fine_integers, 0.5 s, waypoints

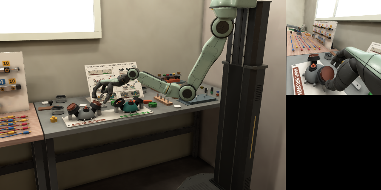R 664 -385 108, 50 0 -87, 54 -78 31, 59, tips 19 15 149, 32 93 150, 8 93 149, -13 52 68. Base. Camera 1129 1110 568, -44 -86 -27, -89 46 0
66371,-38534,10803,27207,9574,7284,5898,1915,1497,14882,3173,9325,14984,818,9285,14872,-1333,5176,6789,0,0,0

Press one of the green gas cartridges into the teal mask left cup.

59485,-44430,13467,28153,10336,4728,7595,1915,797,14882,3073,10325,14984,818,10285,14972,-1326,4863,7970,-1,0,2
